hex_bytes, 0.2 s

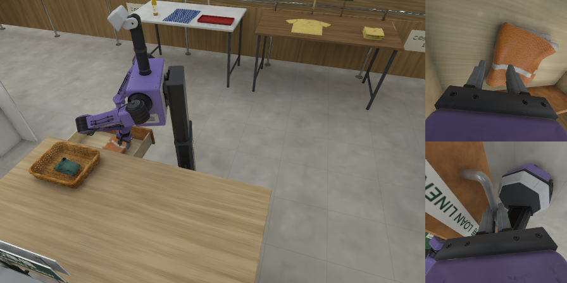R -684 1329 1524, 15 77 -62, 25 58 78, 12. L -628 1303 1309, -26 96 9, -92 -27 29, 46. Base. Camera 2010, -1 70 72, 100 1 0

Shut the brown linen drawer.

800800800800800800FEB80788E5DC9958057FE818800800800
